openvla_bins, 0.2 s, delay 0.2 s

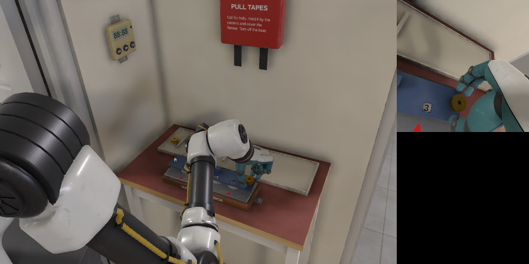R 142 127 876, 7 84 54, 70 -43 57, 38, tips 14 19 124, 24 73 125, 6 73 125, -10 40 61, -21 40 55. Base. Camera 1525, -6 -84 -54

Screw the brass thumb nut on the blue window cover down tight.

128 128 128 123 68 89 97 128 129 128 128 128 128 128 128 128 128 128 129 128 128 129 128 128 128
